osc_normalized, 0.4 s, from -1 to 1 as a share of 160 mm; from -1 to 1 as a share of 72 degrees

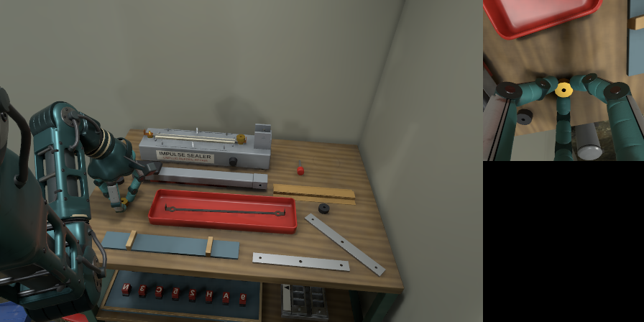R 448 44 17, 0 0 -100, -64 76 -1, 18, tips 0 -17 152, 16 9 153, -15 9 153. Base. Camera -88 -204 574, 78 -3 -63, 0 -100 4

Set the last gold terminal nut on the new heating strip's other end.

[0.095, -0.008, 0.214, 0.003, 0.006, -0.034, 0.96, 0.000, 0.000, 0.000, 0.000, 0.000, 0.000, 0.000, 0.000, 0.000, 0.000, 0.000, 0.000]
